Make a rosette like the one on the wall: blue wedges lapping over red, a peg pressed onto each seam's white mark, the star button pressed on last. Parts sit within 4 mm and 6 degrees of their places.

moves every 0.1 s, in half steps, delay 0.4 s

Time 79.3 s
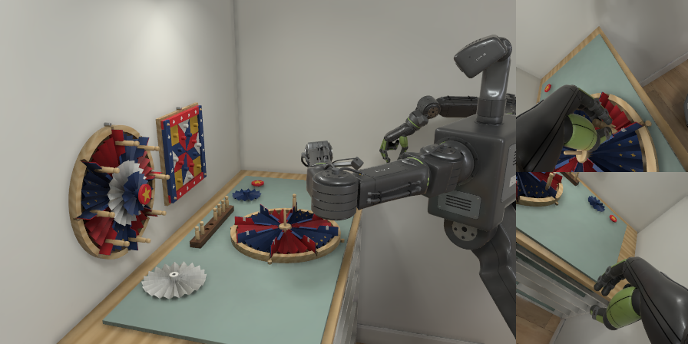C519 R621631651500600500405500530022t515528624i524566626m506565625r490540566l479539560e720587651 L548639563499600500474500403002t515461624i524446625m506442625r490458556l478459551e536589465

L500510500505498504500
L501520498509498505500
L502524497508500503500
L502524497m500509496r500499499
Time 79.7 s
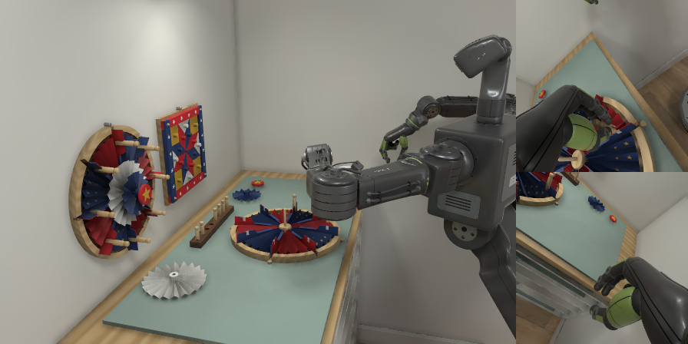C519 R621631651500600500405500530022t515528624i524566626m506565625r490540566l479539560e720587651 L549640562500600500470500405002t515461624i524446625m506442625r490458556l478459551e536590465

L501522498
L500520500
L501520498
L501518498
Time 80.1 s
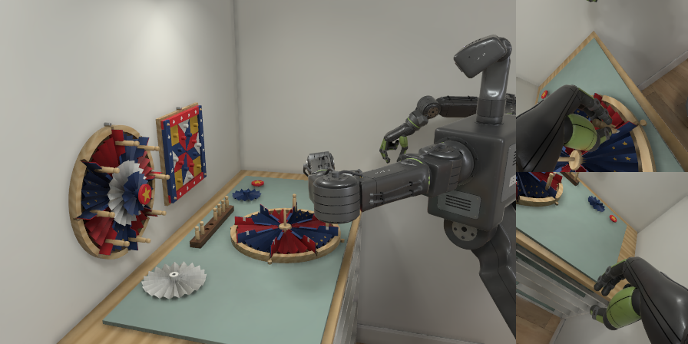C519 R621631651500600500405500530022t515528624i524566626m506565625r490540566l479539560e720587651 L549645563497600505471504404002t515461624i524446625m506442625r490458556l478459551e537591463

hold
L501512498i499505499r500499500
hold
hold
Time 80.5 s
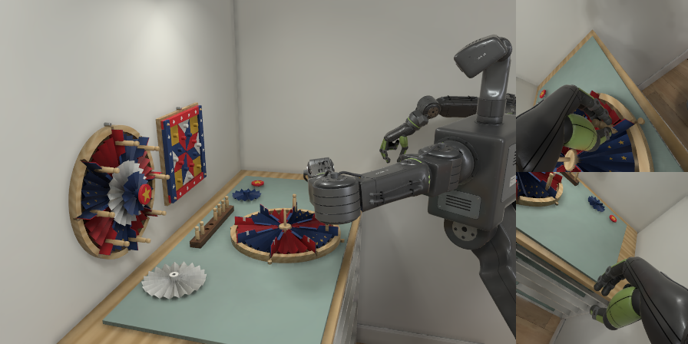C519 R621631651500600500405500530022t515528624i524566626m506565625r490540566l479539560e720587651 L549648563497600505471504404002t515462624i524446625m506442625r490458556l478459551e537591464

L501502498t501490497i499503499m500506498
L501496498500500500500t500497499i500501499m500502499
Lt500501500i500499500m500499500
L503496500t500503500i500497500m500497500
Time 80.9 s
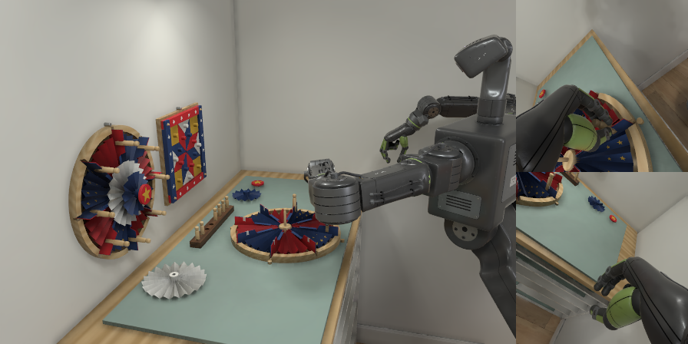C519 R621631651500600500405500530022t515528624i524566626m506565625r490540566l479539560e720587651 L549649563497600505471504404002t515462624i524447625m506443625r490457556l478459551e537591464

L501492498t500505500i500495500m500495500
L501484498t500510500i501486500m500490500r500502503l500501501
L501470498t500508500i500488500r500504505l500502505
L501456498i499492500m500497500r500501505l500501504
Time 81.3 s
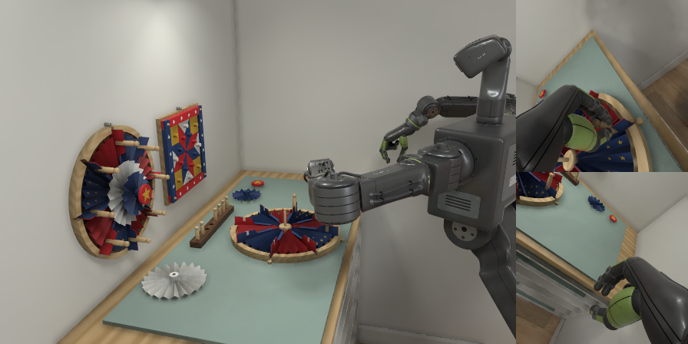C519 R621631651500600500405500530022t515528624i524566626m506565625r490540566l479539560e720587651 L549649563497600505471504404005t515463624i524446625m506441625r490457556l478459551e537592464

L502456501i499499500r500501503l500501503
L504464508r500500502l501500502
Re501500498 L504480527494500498500r500500502e477480538
L504492544489500494500r500500502l501500502
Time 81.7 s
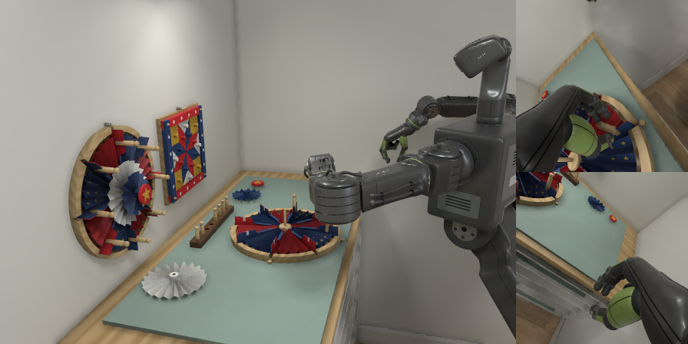C519 R621631651500600500405500530022t515528624i524566626m506565625r490540566l479539560e720587651 L549644563497600505471504404024t515472624i524433625m506432625r490460559l478460554e537591463

L501502531491500495500r500500502
L501508508r500500502l500500502
L501508496r500500502
L502510494r500500502
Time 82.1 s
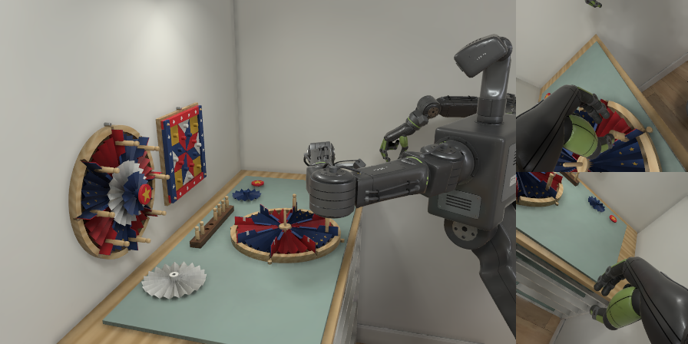C519 R621631651500600500405500530022t515528624i524566626m506565625r490540566l479539560e720587652 L549638566498600502471502404024t515473624i524434625m506433625r490460562l479460557e535589467

L502512497l500500501
L500516500
L497520500
L498518499
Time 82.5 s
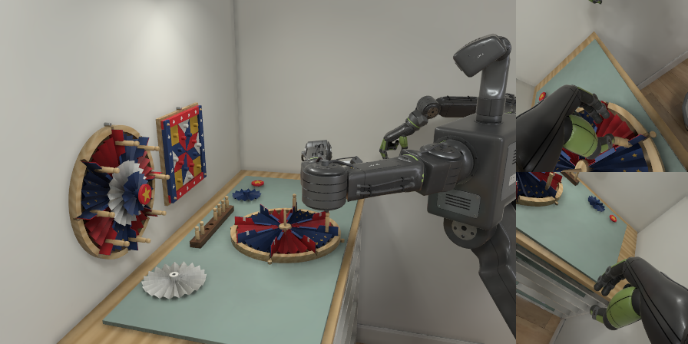C519 R621631651500600500405500530022t515528624i524566626m506565625r490540566l479539560e720587652 L549640569500600499471499404024t515473624i524434625m506433625r490460565l478460559e532587472

L500518497t500501501
hold
hold
L497494498501494498500t500500501i500501500
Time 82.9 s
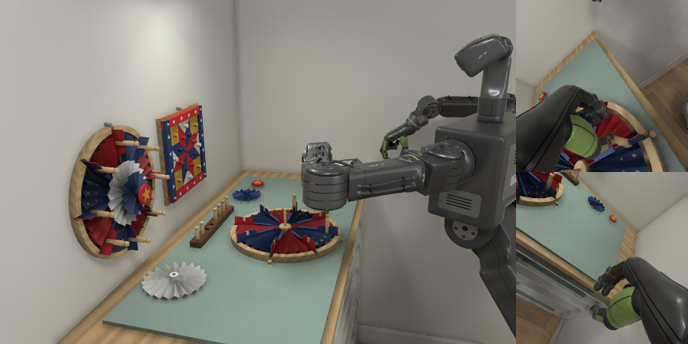C519 R621631651500600500405500530022t515528624i524566626m506565625r490540566l479539560e720587652 L549641569500600499471499404023t515472624i524434625m506433625r490460566l478461559e532588473

L488474496501486498500t501495499i500503499m500503499r500500499l501500499
L454470499503468500500t501489497i499506498m500506498r500500497l501500497
L420480498503450500500t500501500i500500501m501501500r500500501l501500500
L396492496502444501500t499504501i500498501r500500501
L384502497500446500500l500500502
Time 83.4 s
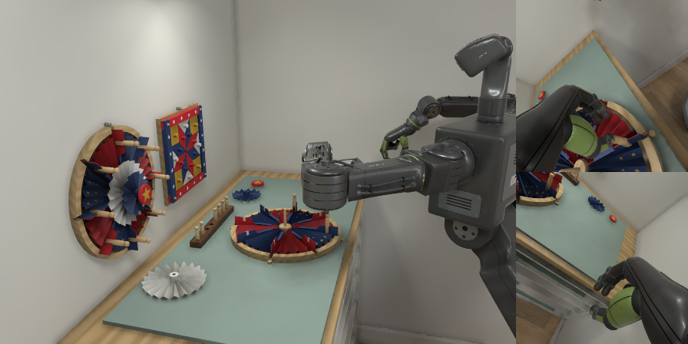C519 R621631651500600500405500530022t515528624i524566626m506565625r490540566l479539560e720587651 L549641569500600499473499404024t515472624i524434625m506434625r490460566l478461559e532588473

L378510500500450500500
L379512498500452503500m500499501e493494518
L380512499500454503500
L382510498502454501500
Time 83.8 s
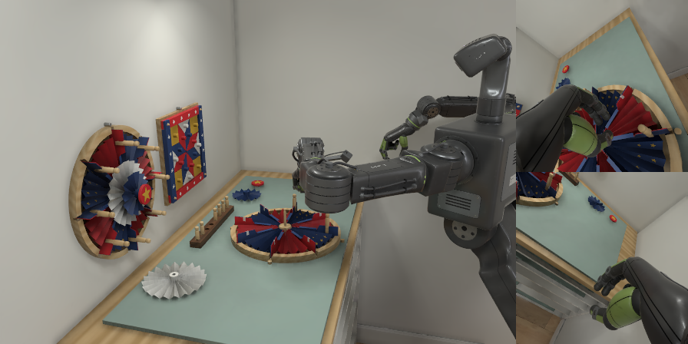C519 R621631651500600500405500530022t515528624i524566626m506565625r490540566l479539560e720587652 L533637569500600500505500400018t515469624i523436625m506436624r490460565l479461559e534588470

L382510498499454502500
L379510498500454503500
L379510501500452503500
L379510501500450503500e480492566
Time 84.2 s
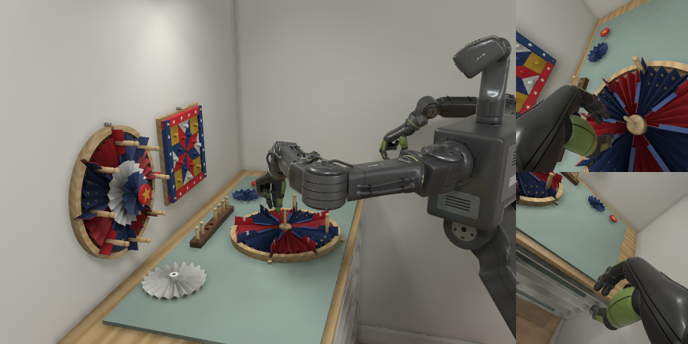C519 R620631651500600500405500530022t515528624i524566626m506565625r490540566l479539560e720587652 L506640569501600500541500409022t515471624i523435625m507434625r490460566l479461559e532587473

L382508501499448502500
L390504500500446503500
L420504500500450503500
L452502500500460503500
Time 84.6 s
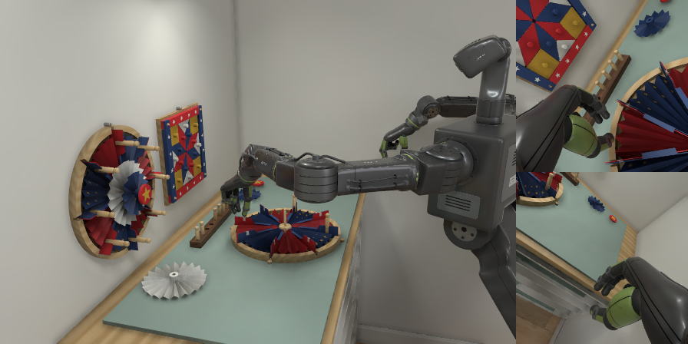C519 R620631651500600500405500530022t515528624i524566626m506565625r490540566l479539560e720587652 L479642569501600500571499429022t515471624i523435625m507434626r490460566l479461559e528587483

L480498499500478503500
hold
hold
L502498501
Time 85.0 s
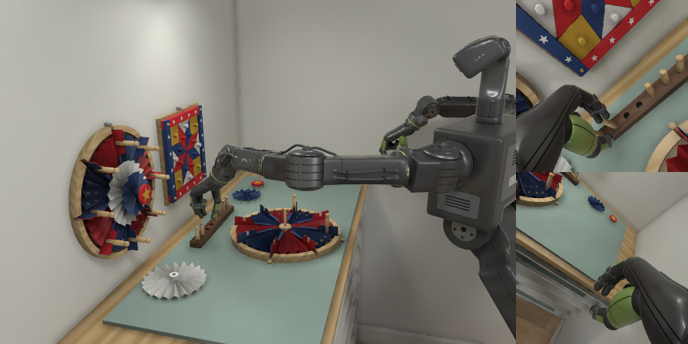C519 R620631651500600500405500530022t515528624i524566626m506565625r490540566l479539560e720587651 L456645569501600500592499462022t515471624i523435625m507434626r490460566l479461559e525587499

hold
hold
L501514498
L501530498
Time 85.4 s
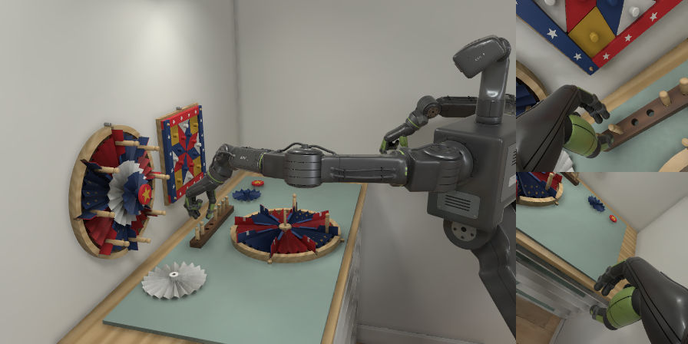C519 R621631651500600500405500530022t515528624i524566626m506565625r490540566l479539560e721587651 L453645569500600500596500471022t515471624i523435625m507434626r490460566l479461559e525587502

L501534498
L501530498500500500500
L501528498
L503520500t500495500i500505500m500506500
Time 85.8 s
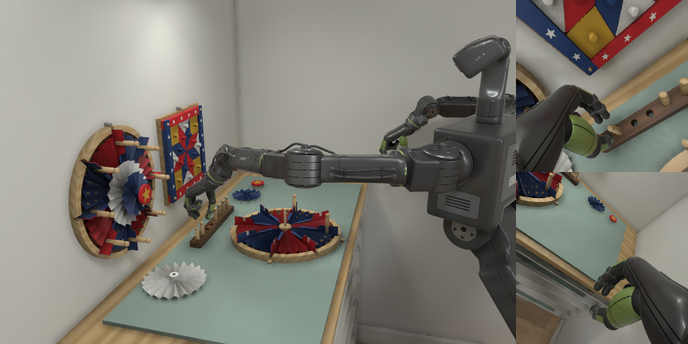C519 R621631651500600500405500530022t515528624i524566626m506565625r490540566l479539560e720587651 L453646570500600500596500471022t515471624i523435625m507434626r490460566l479461559e525587503

Re497500500 L503512500e499500507
L503506500i500505500m500506500
Lt500496500i500505500m500506500
Lt500496500i500505500m500506500
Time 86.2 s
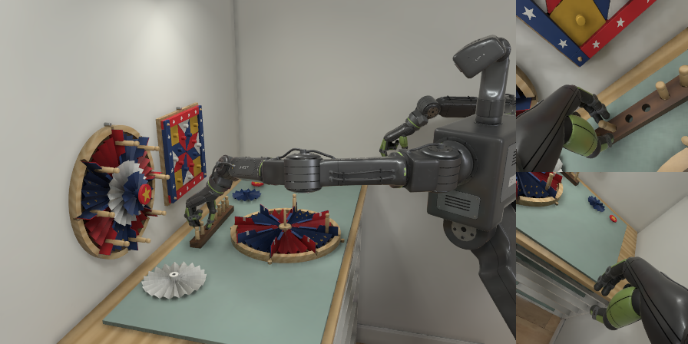C519 R620631651500600500405500530022t515528624i524566626m506565625r490540566l479539560e720587651 L453654569500600500596500471022t515471624i523435625m507434626r490460566l479461559e525591504

Li500505500m500506500
Lt500501500i500506500m500501499
Lt501495499i500502499m499503498
Lt501489497i499504498m499505497r500500497l500500498
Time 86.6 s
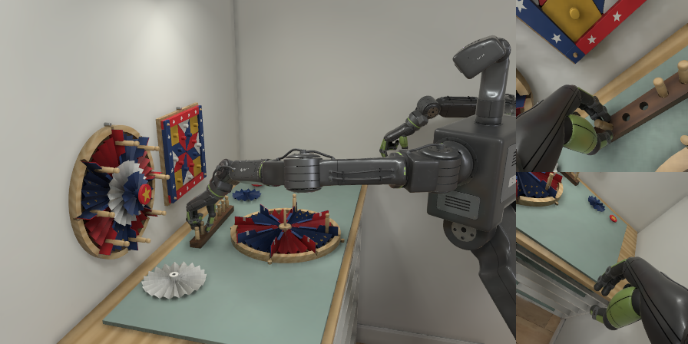C519 R621631651500600500405500530022t515528624i524566626m506565625r490540566l479539560e720587651 L453656569500600500596500471010t515466624i523440625m507441626r490460566l479461559e525591505

Lt502486495m499506497
Lt501490496m500505498r500500497l501500497
L501492498t501491497i499506498m500506498r500500497
L501472498t500492498r500500497l501499498
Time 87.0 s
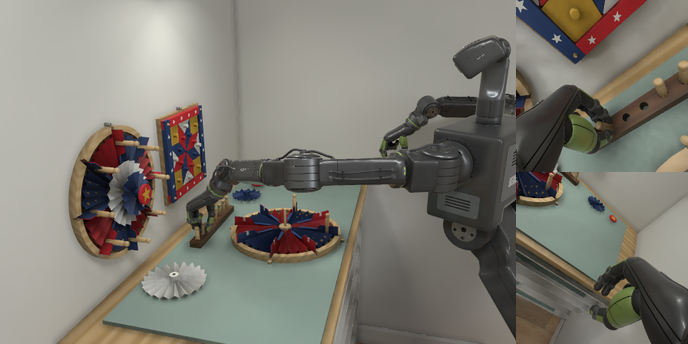C519 R620631651500600500405500530022t515528624i524566626m506565625r490540566l479539560e720587651 L453656569500600500596500471007t515466625i524445626m507444626r490460566l479461559e525591505

L507448498500504500500t500491498i498507498r500500497l500500498
L532436489500522500500
L559440478500542500500t500489497r500500497l500500498
L585458468500554500500t500488496i499507497l500499498
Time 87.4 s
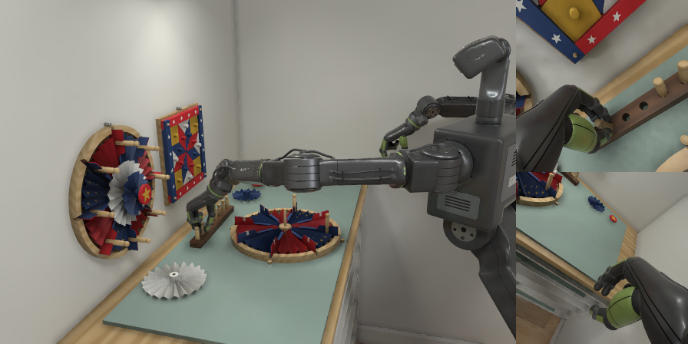C519 R620631651500600500405500530022t515528624i524566626m506565625r490540566l479539560e720587651 L453656569500600500596500471004t516463624i524443626m506445625r490460562l479460557e525591505

L604480463498558499500t500487495l500499498
L610490462498560499500t500486495i498508497m500506497r500499498l500499498
L604492465500560497500i498508497
L580494474501552498500
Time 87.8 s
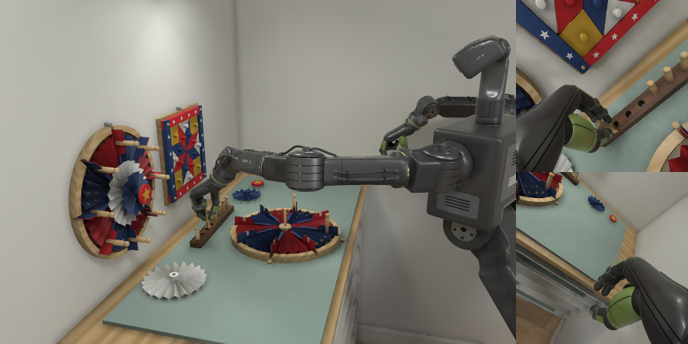C519 R621631651500600500405500530022t515528624i524566626m506565625r490540566l479539560e721587651 L459644567500600500590500456004t515464624i524444626m506446626r490460559l479460554e526586494

L551496484501538498500r499498499l500499499
L526498493500522497500
hold
hold
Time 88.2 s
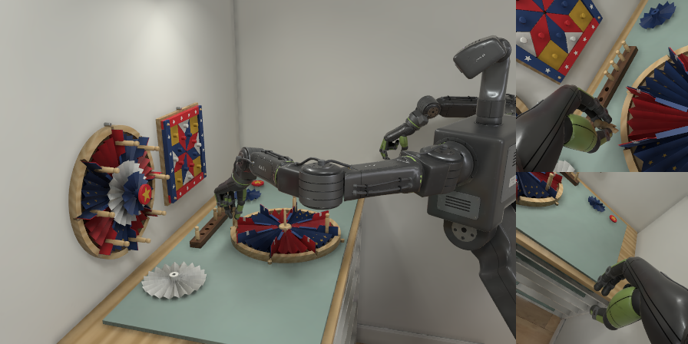C519 R621631651500600500405500530022t515528624i524566626m506565625r490540566l479539560e720587651 L481641559499600500562500422004t515463624i524444626m507446626r491459557l478459552e532588473

L501496498500500500500
L503498500
L503502502498510503500e499494504
L502510504496518505500
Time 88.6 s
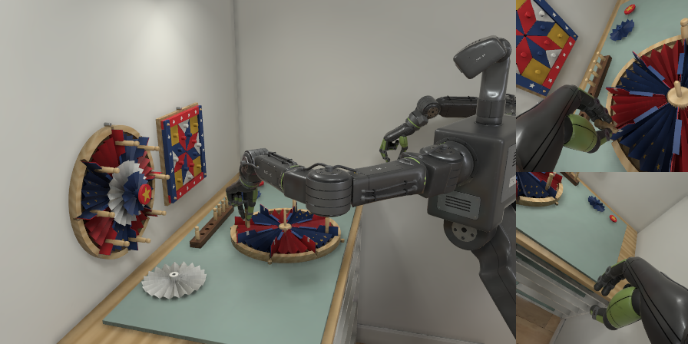C519 R620631651500600500405500530022t515528624i524566626m506565625r490540566l479539560e720587651 L488641557500600500546500411004t515463624i524444625m507445626r490457556l478458551e534589469

L500516503
L503524500499504502500
L503522500
L503518500
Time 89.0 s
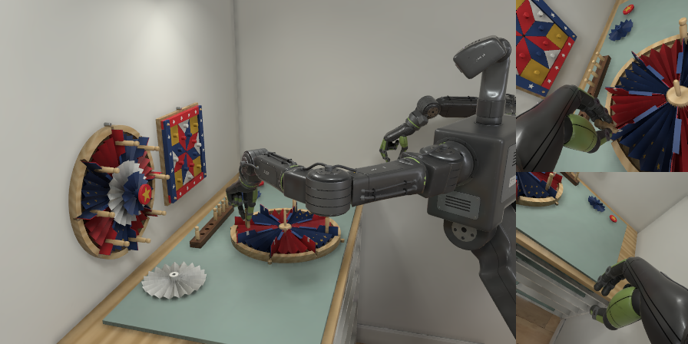C519 R620631651500600500405500530022t515528624i524566626m506565625r490540566l479539560e720587651 L488641557499600499544499410004t515463624i524444625m507445626r490457556l478458551e534589469

L503516500
L504518498
L501512498
L502508497
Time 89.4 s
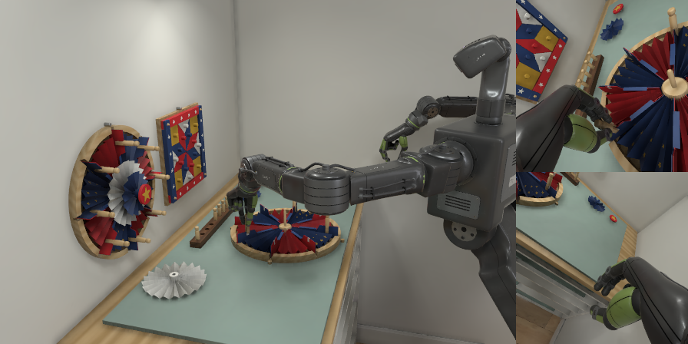C519 R620631651500600500405500530022t515528624i524566626m506565625r490540566l479539560e720587651 L488646558498600498538499408004t515463624i524444625m507445626r490457556l478458551e533589470

hold
hold
L501502498t500490497i498506498m499505498
L501498498t500497499i499502499m500502499
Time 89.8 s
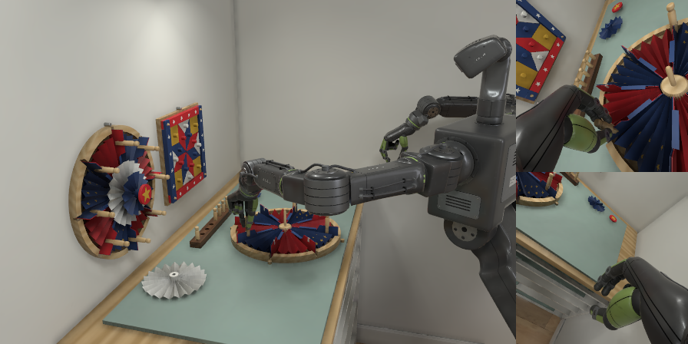C519 R621631651500600500405500530022t515528624i524566626m506565625r490540566l479539560e720587651 L488648558497600498538500408003t515463624i524444625m507446625r490457556l478458551e533590471

L501496498500500500500t500501500i500499500m500499500
Lt500503500i500497500m500497500
L503492500t500505500i500495500m500495500
L503482500t500510500i500490500m500487500r500500503l501502502
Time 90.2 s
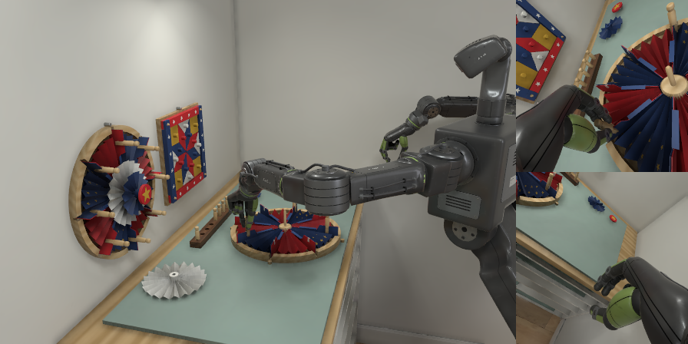C519 R621631651500600500405500530022t515528624i524566626m506565625r490540566l479539560e720587652 L488648558497600498538500408003t515463624i524444625m507446625r490457556l478458551e533590471

L503466500t500507500i500492500m500489500r500501504l500501503
L503456500t500504500i500495500m500494500r500502507l501502506
L502458501i500499500r500501504l500501503
L498464506r500499504
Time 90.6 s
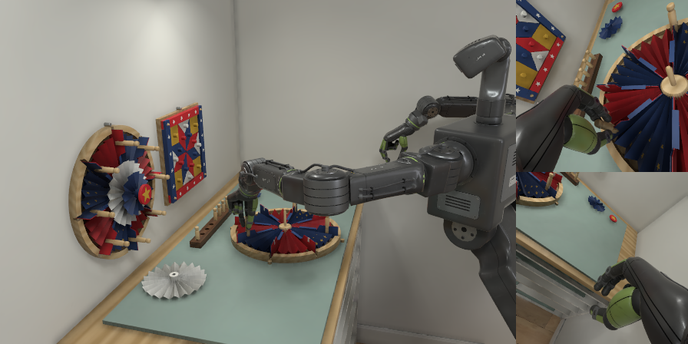C519 R620631651500600500405500530022t515528624i524566626m506565625r490540566l479539560e720587652 L488648558497600498538499408010t515467624i524441625m507443625r490457556l478458551e533590471

L491478521502500497500r500500502l500500502
L484492533504500495500r500500502e484488536
L488502524
L498504506r500500501l501500502
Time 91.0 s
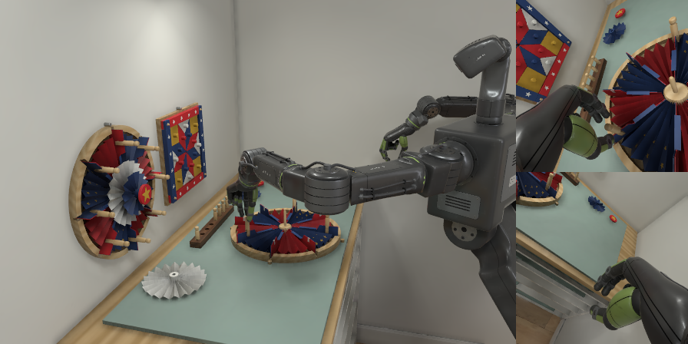C519 R620631651500600500405500530022t515528624i524566626m506565625r490540566l479539560e720587651 L488640558497600498538500408025t515473624i524433625m507433625r490459562l478460556e533589470

L504508495r500501501
L504510495
L501512498500500500500r500501501
L501516498
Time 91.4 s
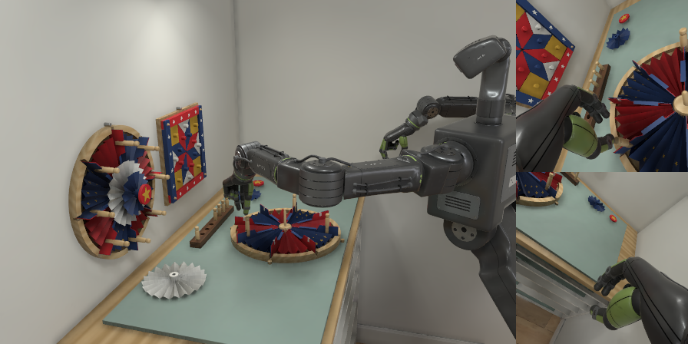C519 R620631651500600500405500530022t515528624i524566626m506565625r490540566l479539560e720587651 L485638563500600500538500408025t515473624i524433625m507434625r490459564l478460558e531587476

L500520497
L498524496
L499522494t500503501
hold
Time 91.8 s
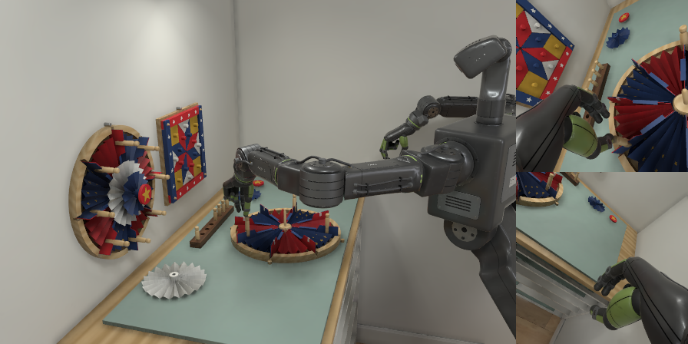C519 R621631651500600500405500530022t515528624i524566626m506565625r490540566l479539560e720587651 L485639563499600500538501408024t515472624i524433625m507434625r490460565l479460559e531587475

hold
Lt499504502
L501510496t499504501i500501500m500501500
L498488496500496500500t500498500i500503499m500503499r500500499
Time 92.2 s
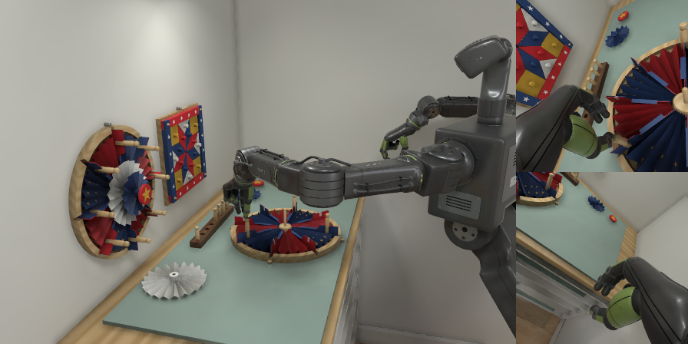C519 R621631651500600500405500530022t515528624i524566626m506565625r490540566l479539560e720587652 L485641563500600500538500408022t515471623i524433625m507434625r490460566l479460559e531588476

L494470495500490500500t499500500i500501500m500501500r500500501
L468470495502472501500
L441490494500452500500t500501500r500500501
L415512494500440500500
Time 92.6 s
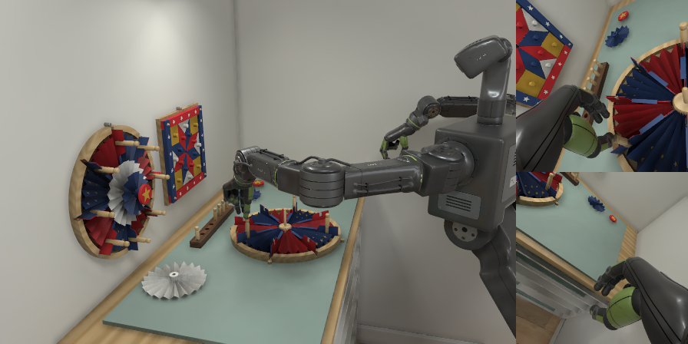C519 R621631651500600500405500530022t515528624i524566626m506565625r490540566l479539560e720587652 L485641563500600500538500408023t515471624i524434625m507434625r490460566l479460559e531588476

L400526494502434501500
L398528493502434501500e480492566
L407522492500438503500l500501500e481496572
L433510495500448503500e486502563
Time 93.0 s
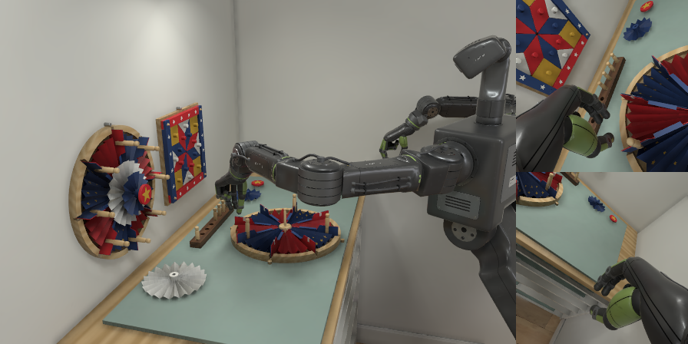C519 R620631651500600500405500530022t515528624i524566626m506565625r490540566l479539560e720587651 L478637562500600500557500418022t515471624i524434625m507435625r490460567l479460559e530586478

L461506497499462502500e493500548
L483500496499478502500
hold
hold
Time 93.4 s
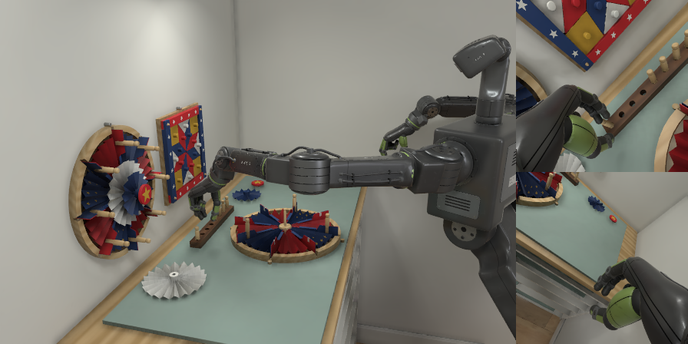C519 R620631651500600500405500530022t515528624i524566626m506565625r490540566l479539560e720587651 L456643561500600500589500454022t515472624i524434625m507435625r490460567l479461559e526586491

hold
L502516501
L500534500
L500538500
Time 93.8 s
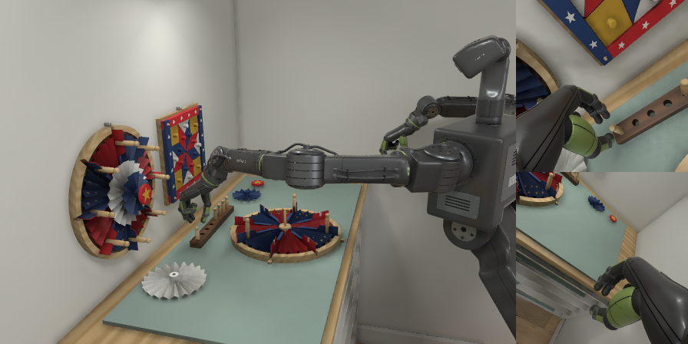C519 R621631651500600500405500530022t515528624i524566626m506565625r490540566l479539560e720587651 L450644561500600500596500471022t515472624i524434625m507435625r490460567l479461559e525586497

L501534498
L503528500
L503522500t500496500i500505500m500505500
L503514500
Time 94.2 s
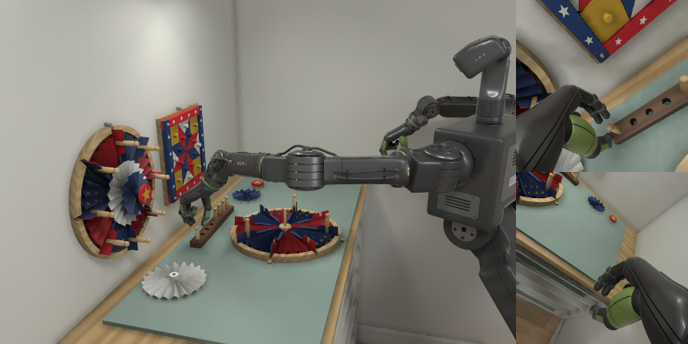C519 R621631651500600500405500530022t515528624i524566626m506565625r490540566l479539560e720587651 L450648561500600500596500471022t515472624i524434625m507435625r490460567l479461559e525587498

L503506500t500496500i500506500m500505500
Lt500496500i500506500m500505500
L503498500i500506500m500505500
Lt500496500i500506500m500505500
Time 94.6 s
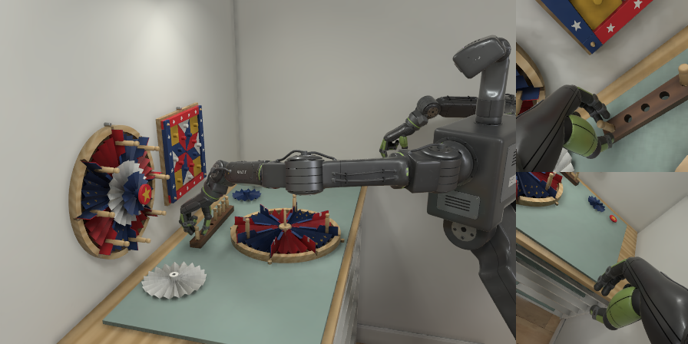C519 R620631651500600500405500530022t515528624i524566626m506565625r490540566l479539560e720587651 L450655561500600500596500471021t515471624i524435626m507436625r490460567l479461559e525590499

Lt500496500i500506500m500506500
Lt500498499i499502499m499502499r500500499
Lt500492497i498504497m499504497r500500498l500499499
Lt501487495i498506497m499506496r500500497l501500497
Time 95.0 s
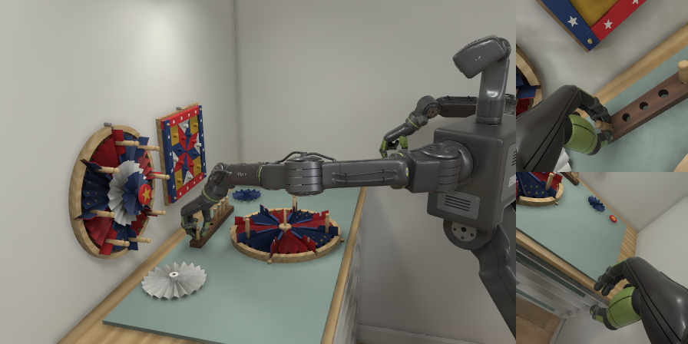C519 R620631651500600500405500530022t515528624i524566626m506565625r490540566l479539560e720587651 L450656561500600500596500471009t515466624i524443626m507442626r490460567l479461559e525591499

Lt502486495r500500497
L501492498r500500497l501499497
L501472498t501488496i498507497r500500497l501499497
L504448498500504500500r500500497
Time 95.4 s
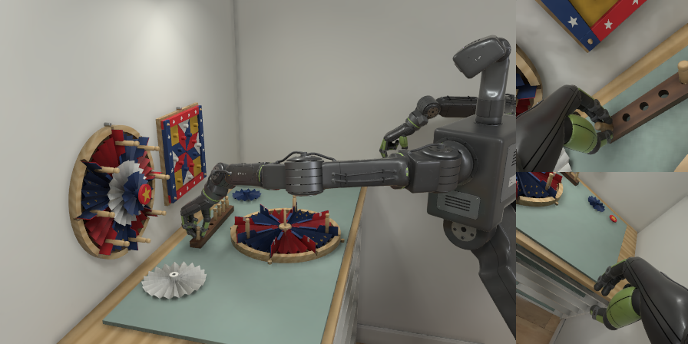C519 R620631651500600500405500530022t515528624i524566626m506565625r490540566l479539560e720587651 L450656561500600500596500471006t515466624i524445626m506445625r490460566l479461559e525591499

L518432497500524500500r500500497l500500498
L533428493500546500500e510474452
L551434487500558500500r500499497l500500498
L568446485500562500500
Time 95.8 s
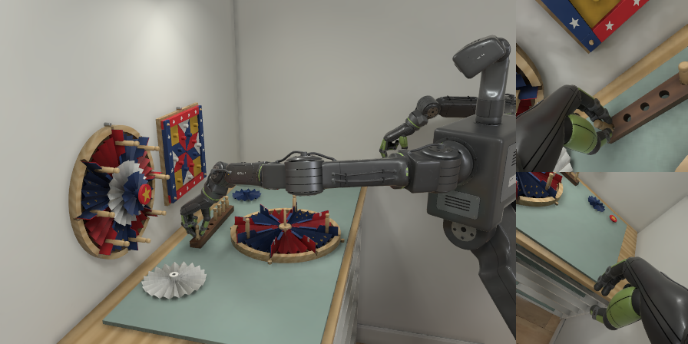C519 R620631651500600500405500530022t515528624i524566626m506565625r490540566l479539560e720587651 L450654561500600500596500471004t515464623i524445626m506445625r490460562l479460555e525590499

L582458484500566500500
L588466483498568499500r500499498l500499499
L593476482498566499500
L599482482500566497500
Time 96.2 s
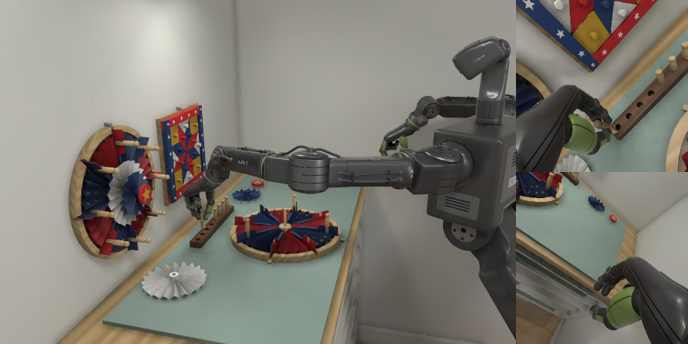C519 R621631651500600500405500530022t515528624i524566626m506565625r490540566l479539560e720588651 L456640560500600500583500444004t515464623i524445625m506445625r490460559l479460553e527585489

L601490479500566497500r499498499l500499499
L603496480500566497500
L602500481498566499500
L602504481498566499500e516500477
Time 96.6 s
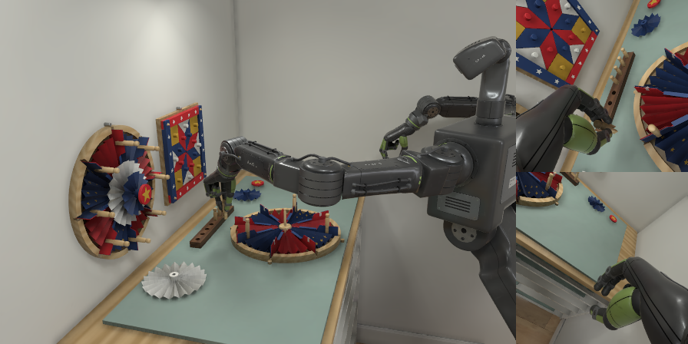C519 R620631651500600500405500530022t515528624i524566626m506565625r490540566l479539560e720588651 L475632556499600500546500411004t515464623i524445625m506445625r490459557l479459552e531587475

L600512480500566497500
L597516480500566497500
L593522482497568498500
L588522483498566499500
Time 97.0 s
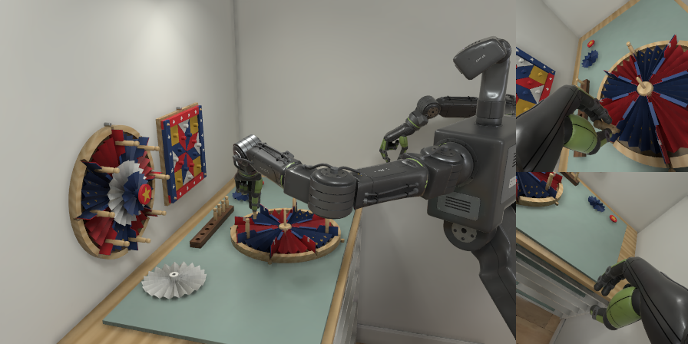C519 R620631651500600500405500530022t515528624i524566626m506565625r490540566l479539560e720588651 L497631551499600500497500400004t515464623i524445625m506445625r490457556l478458551e536589466

L578526485498564499500
L565526485498562499500
L546520491498552499500
L525514494498540499500
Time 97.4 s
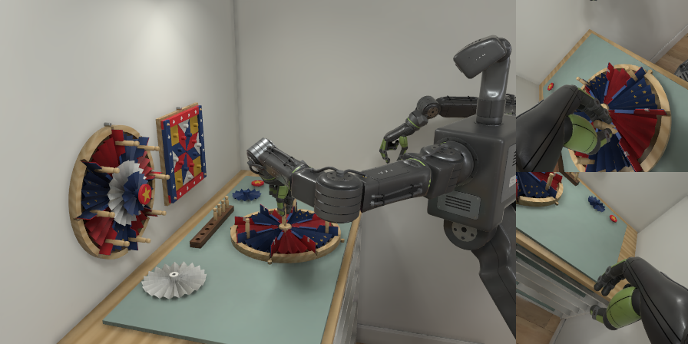C519 R620631651500600500405500530022t515528624i524566626m506565625r490540566l479539560e720587652 L517634547499600500449500414004t515464623i524445625m506445625r490457556l478458551e538589463

L511506499498522499500
hold
hold
hold
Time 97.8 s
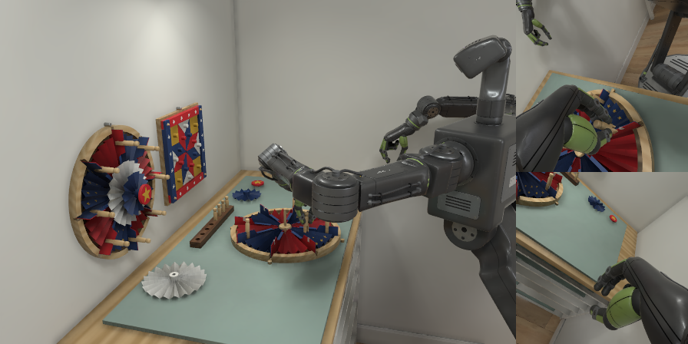C519 R621631651500600500405500530022t515528624i524566626m506565625r490540566l479539560e720587652 L531639544499600500417500445004t515464623i524445625m506445625r490457556l478458551e536590465

L503506500502500501500
L503514500503502502500
L502518497
L501522498
